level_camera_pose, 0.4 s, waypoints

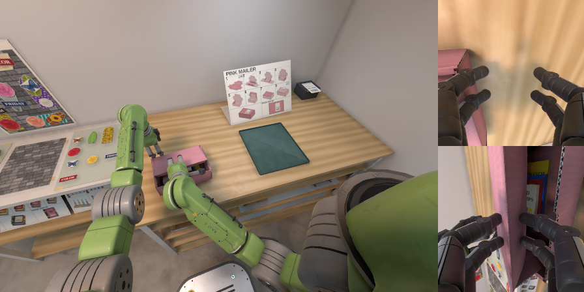R -167 596 388, -26 63 73, 21 78 -59, 20, tips 18 -18 145, 18 18 145, -18 19 145, -18 -17 145. L -298 636 530, 1 97 25, -32 -24 92, 58, tips 18 37 147, 18 -37 146, -18 -37 146, -18 37 147. Base. Head -19 50. Camera 1537, 0 77 64, 100 0 0
R458649347474563573521578441020t500500500i500500500m500500500r500500500 L426659382501597525468476592058t500500500i500500500m500500500r500500500 B500500500 E500500

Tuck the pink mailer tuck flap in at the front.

R459651345478580556529560426025t500497500i500503500m500503500r500497500 L424658384500597526464476590032t500488498i500516498m500516497r500483497
